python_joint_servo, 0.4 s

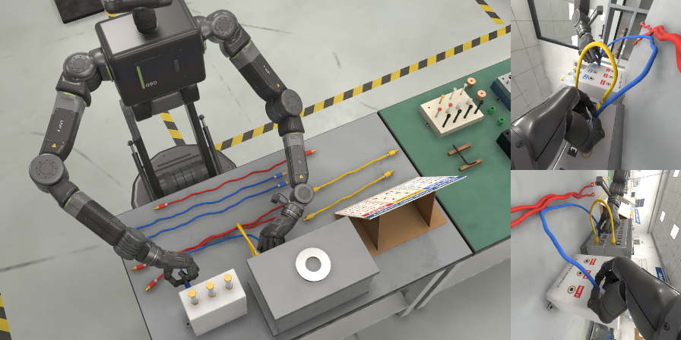R joints 80 38 -95 69 119 -26 -98, 659 -163 132, 70 2 -71, -2 100 0, 0, tips 19 36 104, 20 53 106, 7 43 72, -10 41 64, -21 39 58. L joints 49 24 -54 48 -31 38 41, 658 101 64, 71 -40 -58, 0 82 -58, 0, tips 19 -36 105, 19 -53 107, 7 -44 73, -10 -40 65, -21 -39 58. Torso joints 341. Base. Camera 1213 -183 1745, -45 19 -87, 41 91 -1
right.servo_j([1.402, 0.658, -1.661, 1.200, 2.072, -0.454, -1.705])
right.gripper.move(0.000)
right.move_thumb(0.019, 0.036, 0.104)
right.move_index(0.020, 0.053, 0.106)
right.move_middle(0.007, 0.043, 0.072)
right.move_ring(-0.010, 0.041, 0.064)
right.move_little(-0.021, 0.039, 0.058)
left.servo_j([0.859, 0.410, -0.938, 0.829, -0.549, 0.672, 0.707])
left.gripper.move(0.000)
left.move_thumb(0.019, -0.036, 0.105)
left.move_index(0.019, -0.053, 0.107)
left.move_middle(0.007, -0.044, 0.073)
left.move_ring(-0.010, -0.040, 0.065)
left.move_little(-0.021, -0.039, 0.058)
torso.move(0.341)
base.move(0.000, 0.000, 0.000)

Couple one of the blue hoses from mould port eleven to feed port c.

right.servo_j([1.394, 0.642, -1.646, 1.168, 2.075, -0.457, -1.720])
right.move_thumb(0.019, 0.046, 0.101)
right.move_index(0.021, 0.043, 0.102)
right.move_middle(0.007, 0.043, 0.068)
right.move_ring(-0.010, 0.041, 0.060)
right.move_little(-0.020, 0.040, 0.055)
left.servo_j([0.868, 0.397, -0.937, 0.800, -0.548, 0.678, 0.701])
left.move_thumb(0.018, -0.045, 0.101)
left.move_index(0.020, -0.044, 0.103)
left.move_middle(0.007, -0.044, 0.068)
left.move_ring(-0.010, -0.040, 0.060)
left.move_little(-0.021, -0.039, 0.055)
